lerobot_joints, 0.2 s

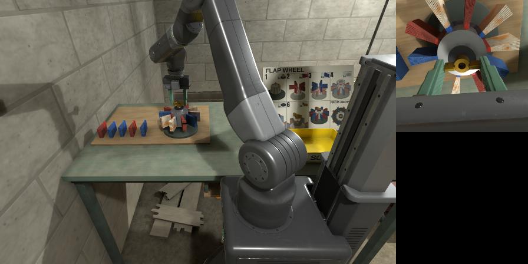R joints 53 42 74 0 64 41, 343 -483 151, 0 0 -100, -100 7 0, 49. Torso joints 466. Base. Camera 214 399 558, 4 -84 -54, -100 -3 -3
{"j1.pos": 52.9, "j2.pos": 42.2, "j3.pos": 74.0, "j4.pos": 0.1, "j5.pos": 63.6, "j6.pos": 41.0, "grip.pos": 44, "t1.pos": 466.3, "forward.pos": 0.0, "left.pos": 0.0, "turn_left.pos": 0.0}

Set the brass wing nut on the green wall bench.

{"j1.pos": 52.9, "j2.pos": 42.2, "j3.pos": 73.7, "j4.pos": 0.1, "j5.pos": 64.0, "j6.pos": 15.2, "grip.pos": 32, "t1.pos": 466.4, "forward.pos": -0.1, "left.pos": 0.1, "turn_left.pos": 0.0}
